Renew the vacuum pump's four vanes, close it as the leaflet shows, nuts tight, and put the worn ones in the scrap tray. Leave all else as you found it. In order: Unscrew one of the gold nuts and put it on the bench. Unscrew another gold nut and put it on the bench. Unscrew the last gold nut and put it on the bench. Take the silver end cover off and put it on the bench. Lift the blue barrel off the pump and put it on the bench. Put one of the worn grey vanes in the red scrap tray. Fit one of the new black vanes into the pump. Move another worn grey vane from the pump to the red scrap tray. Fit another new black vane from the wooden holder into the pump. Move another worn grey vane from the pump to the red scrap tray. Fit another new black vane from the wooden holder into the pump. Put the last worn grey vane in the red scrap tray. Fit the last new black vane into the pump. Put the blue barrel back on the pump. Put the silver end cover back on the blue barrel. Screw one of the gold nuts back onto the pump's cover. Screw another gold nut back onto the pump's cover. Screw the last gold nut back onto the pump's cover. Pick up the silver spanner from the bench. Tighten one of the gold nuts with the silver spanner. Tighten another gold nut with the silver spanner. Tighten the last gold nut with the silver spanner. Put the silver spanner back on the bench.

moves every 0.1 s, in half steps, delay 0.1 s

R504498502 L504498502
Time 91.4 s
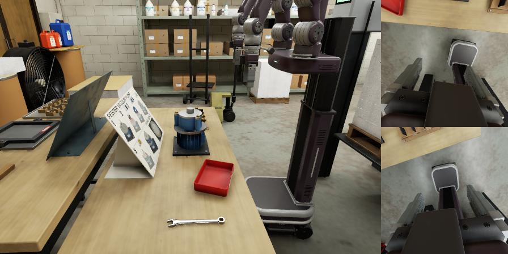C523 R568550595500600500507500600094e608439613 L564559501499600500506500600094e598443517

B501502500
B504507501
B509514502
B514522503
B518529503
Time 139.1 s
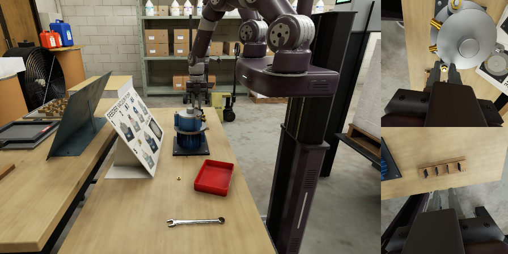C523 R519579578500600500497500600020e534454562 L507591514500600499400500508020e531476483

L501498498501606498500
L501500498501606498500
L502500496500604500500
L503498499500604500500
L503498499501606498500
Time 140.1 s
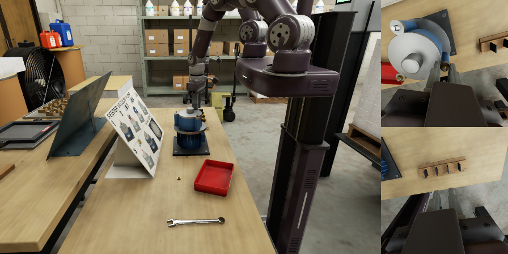C523 R519579578500600500497500600020e534454562 L507591514500600500550500586020e531476483

L503498499500604500500
L501498498501604498500
L502498496501604498500
L502498496500606500500
L501498498500606500500
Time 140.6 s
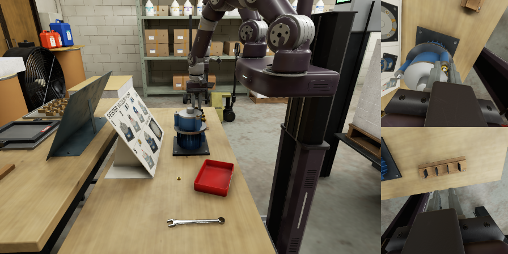C523 R519579578500600500497500600020e534454562 L507591513500600500600500493020e531476483

L503498499500604500500
L503500499500604500500
L503498499500604500500
L501498498503606499500
L502498496503606499500
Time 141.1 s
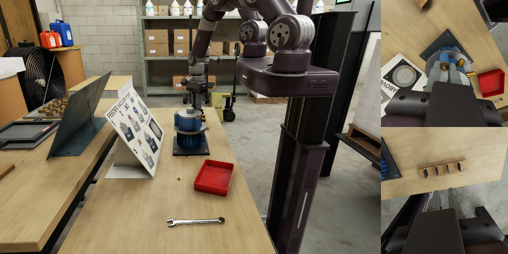C523 R519579578500600500497500600020e534454562 L507591514500600500556500417020e531476483

L502498496500604500500
L503498499500604500500
L503498499500598500500
L501498498502560501500
L501498498502520501500
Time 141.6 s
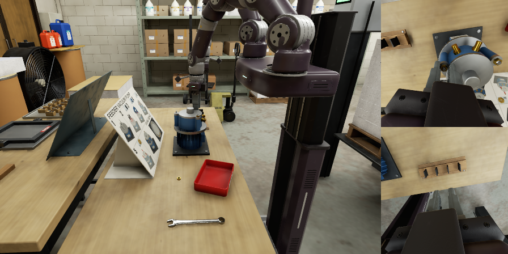C523 R519579578500600500497500600020e534454562 L507591514500600500467500406020e531476483

hold
L504498497500500500480
hold
hold
L502500496
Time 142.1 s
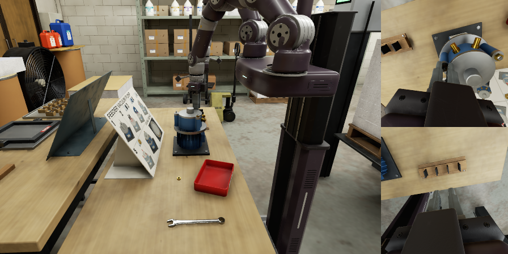C523 R519579578500600500497500600020e534454562 L507591514500600500463500407012e531476483

hold
hold
L502500496500454500500
L502500496500410500500
Re500500500 L502500496500396500500e496498507
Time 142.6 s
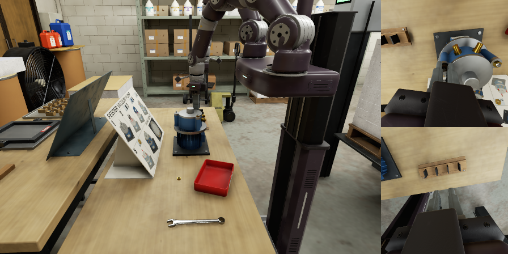C523 R519579578500600500497500600020e534454562 L507591514500600500486500401012e531476483

L502500496500394500500
L502500496498394499500
L502500496497396501500
L502500496497396501500
L502500496500396500500
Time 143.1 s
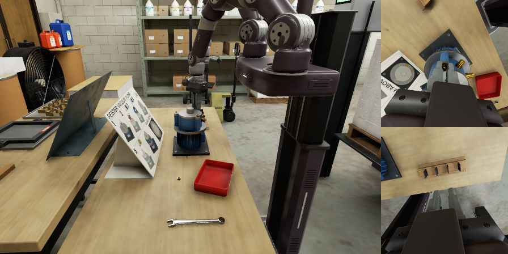C523 R519579578500600500497500600020e534454562 L507591514500600500576500435012e531475483

L502500496500394500500
L502500496500394500500
L502500496500396500500
L502500496499396502500
L502498496497394501500
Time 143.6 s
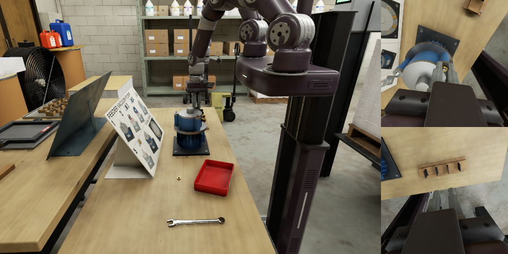C523 R519579578500600500497500600020e534454562 L507591514500600500595500530012e531475483

L502498496500396500500
L502498496500396500500
L502498496500394500500
L502498496500394500500
L504498497499396502500
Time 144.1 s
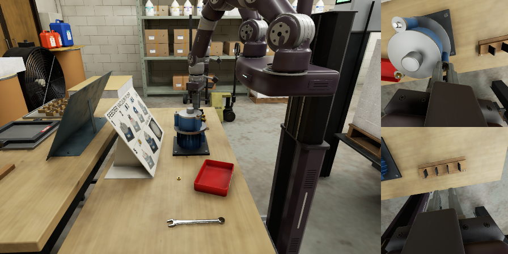C523 R519579578500600500497500600020e534454562 L507590514500600500526500597012e531475483

L504498497499396502500
L504498497500396500500
L504498497500394500500
L504498497500394500500
L504498497500396500500
